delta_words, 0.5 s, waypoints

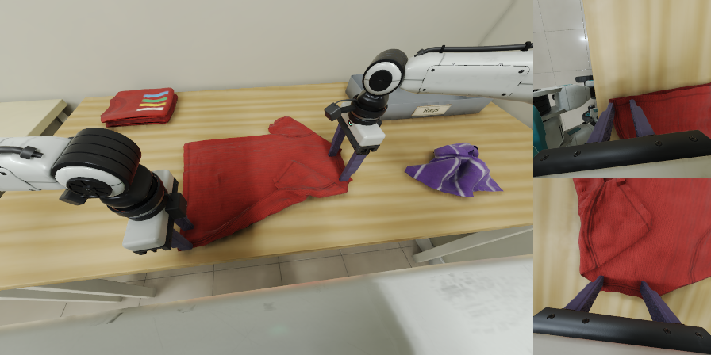R 213 414 344, 0 100 0, -13 0 99, 85. L -184 415 133, 0 100 0, -18 0 98, 35. Base. Head -7 54. Camera 429, 0 81 58, 100 0 0

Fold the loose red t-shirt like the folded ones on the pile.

R right 1 down 2 tipaway 0 L down 2 tipaway 0 close 10 B500500500 E501500
